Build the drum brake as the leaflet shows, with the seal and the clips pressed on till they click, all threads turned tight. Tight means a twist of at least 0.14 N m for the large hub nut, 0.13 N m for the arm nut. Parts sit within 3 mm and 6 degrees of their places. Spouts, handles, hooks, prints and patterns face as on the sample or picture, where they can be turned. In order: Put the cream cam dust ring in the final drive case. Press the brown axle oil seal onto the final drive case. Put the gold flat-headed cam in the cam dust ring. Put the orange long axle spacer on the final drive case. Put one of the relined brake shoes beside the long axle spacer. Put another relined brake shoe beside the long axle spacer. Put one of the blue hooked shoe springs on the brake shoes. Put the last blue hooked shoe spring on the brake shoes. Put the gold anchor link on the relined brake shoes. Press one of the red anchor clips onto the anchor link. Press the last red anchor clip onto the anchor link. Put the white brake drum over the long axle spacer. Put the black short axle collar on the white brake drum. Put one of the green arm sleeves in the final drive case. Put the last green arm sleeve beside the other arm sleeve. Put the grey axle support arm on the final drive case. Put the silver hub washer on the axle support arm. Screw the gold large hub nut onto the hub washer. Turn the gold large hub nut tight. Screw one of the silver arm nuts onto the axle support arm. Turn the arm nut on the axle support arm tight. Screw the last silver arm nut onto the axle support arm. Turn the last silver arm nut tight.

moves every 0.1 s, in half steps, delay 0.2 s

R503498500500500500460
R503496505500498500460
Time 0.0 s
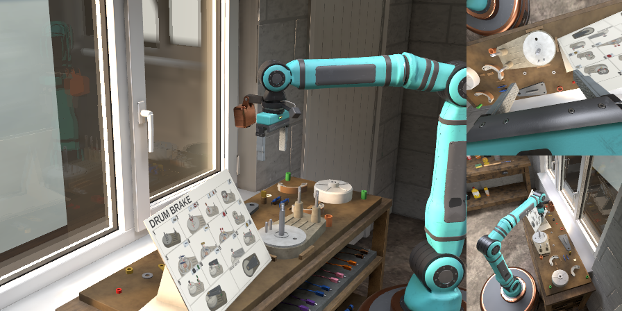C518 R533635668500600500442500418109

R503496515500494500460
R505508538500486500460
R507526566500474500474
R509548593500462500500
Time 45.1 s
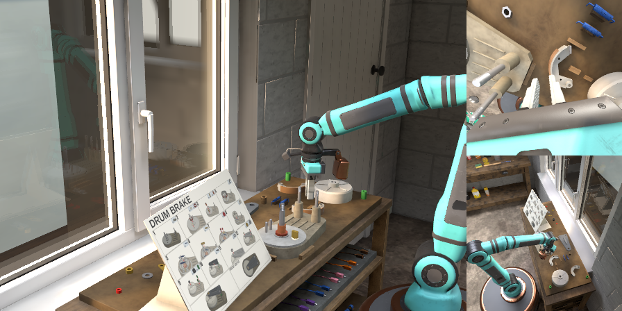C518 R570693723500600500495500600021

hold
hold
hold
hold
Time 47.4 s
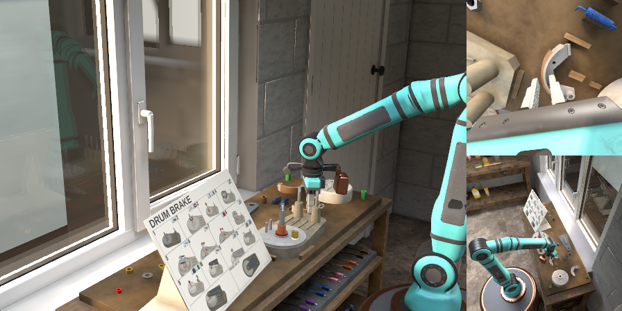C518 R571704725500600500499500600009

hold
R502498500
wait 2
R502480498
R500456496500494500500
R494420486500478500500
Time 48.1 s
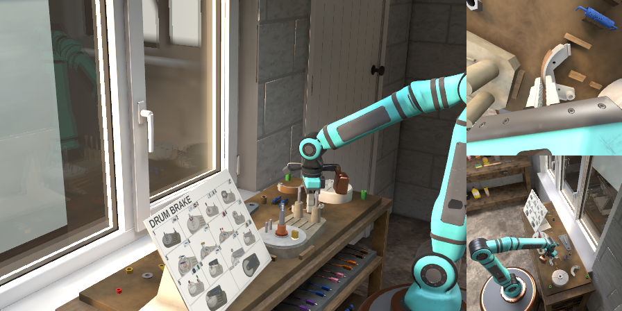C518 R571704725500600500499500600009

R488390472500458500500
R484368459500438500500
R481360452500426500500
R479358447500420500500
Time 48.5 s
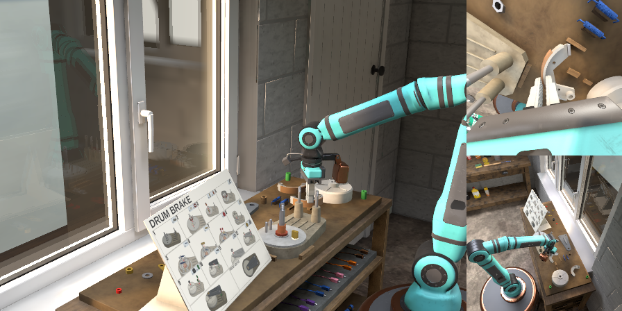C518 R569689722500600500481500598009

R477366445500416500500
R476394444500414500500
R476428442499410502500
R476460442499410502500
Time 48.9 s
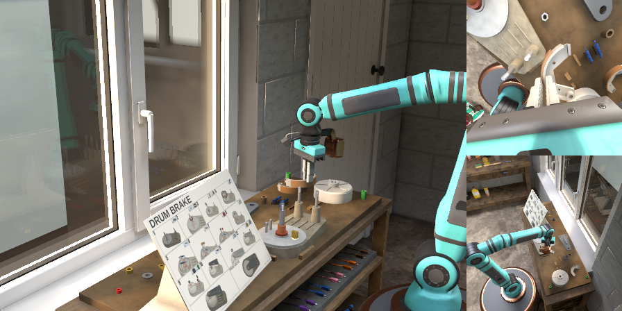C518 R566668714500600501440500580009

R475482440499408501500
R474492439500406500500
R474498439500406500500
R475502439500406500500
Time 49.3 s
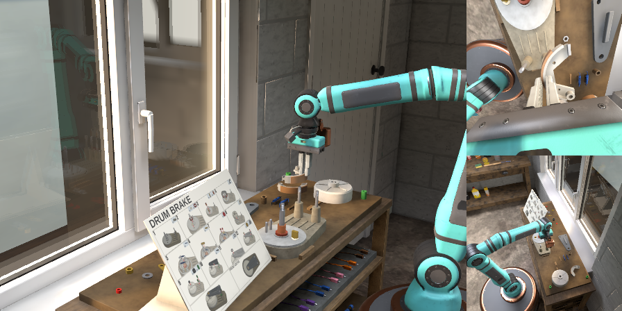C518 R561664704500600500409500541009

R475508438498406501500
R476524439498406500500
R474538441500406502500
R474550439500406502500
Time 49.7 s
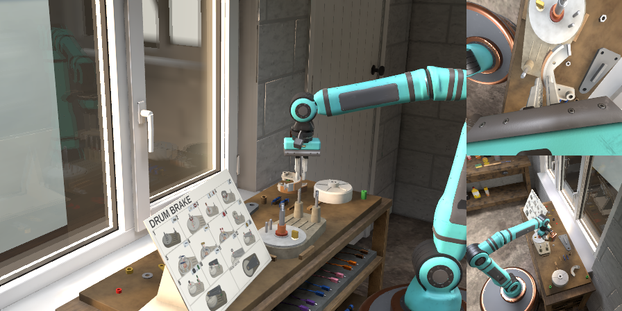C518 R557665695500600500401500490009

R475554439500406502500
R476556440499408502500
R477558445500414500500
R483556456500432500500
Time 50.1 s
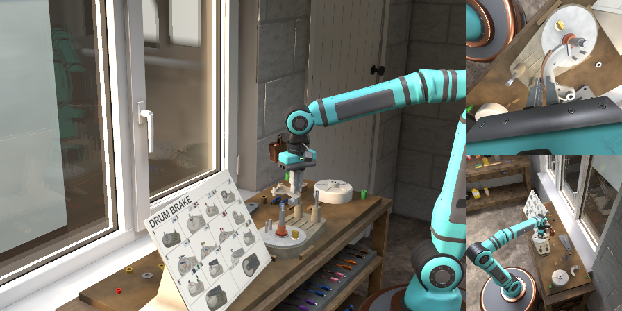C518 R553674685500600501419500442009

R487548469499452501500
R495532483499474501500
hold
hold
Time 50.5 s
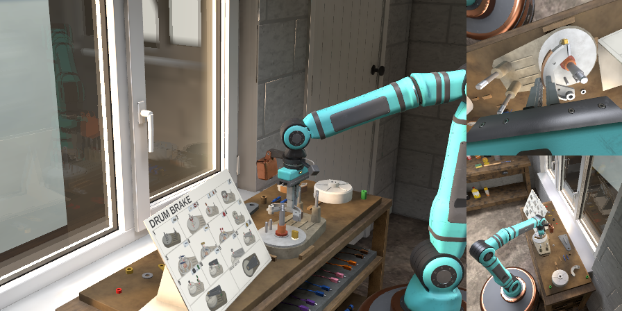C518 R550682679500600500442500419009

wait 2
R501498502500498500500
hold
R502502503
R504506502500498500500
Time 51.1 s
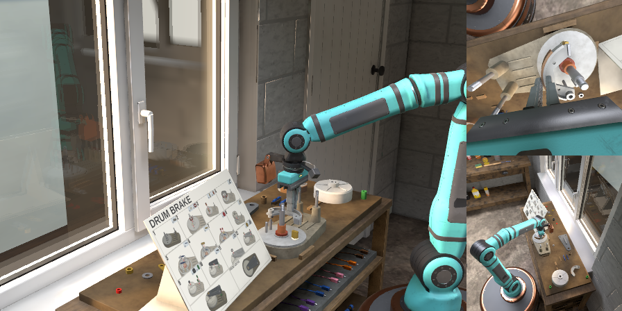C518 R550683679500600500443500418009

R504510502
R503510501
R501512502
R503512501
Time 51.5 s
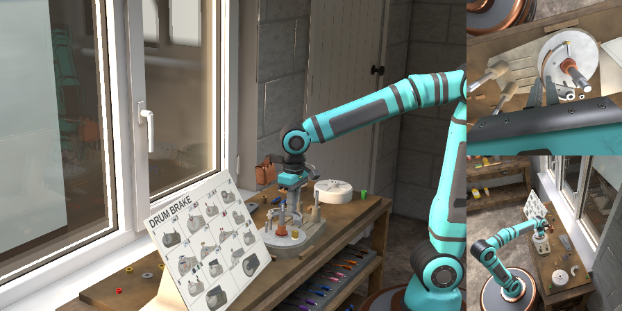C518 R550685679500600500443500418009

R503512501
R503512501
R502512499
R502514499
